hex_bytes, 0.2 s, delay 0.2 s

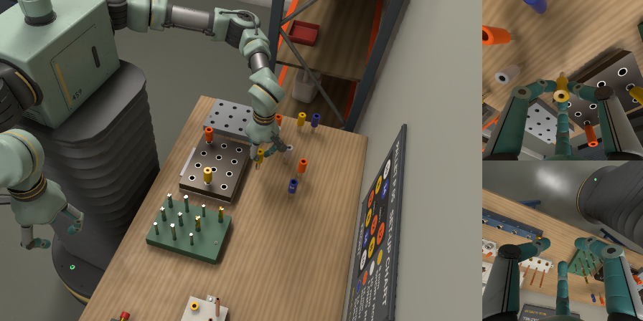R -340 760 409, 0 100 0, 41 0 91, 45, tips 0 -31 146, 26 15 146, -26 15 146. L 100 935 772, 0 100 0, -44 0 -90, 18, tips 0 17 146, 17 -10 146, -14 -7 146. Base. Camera 1041, 4 78 62, 100 -5 0

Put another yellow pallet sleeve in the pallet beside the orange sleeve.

800800800800800800AF38008008008008008008008008005F1876799800800800F9D800800800800800800800800800800800800
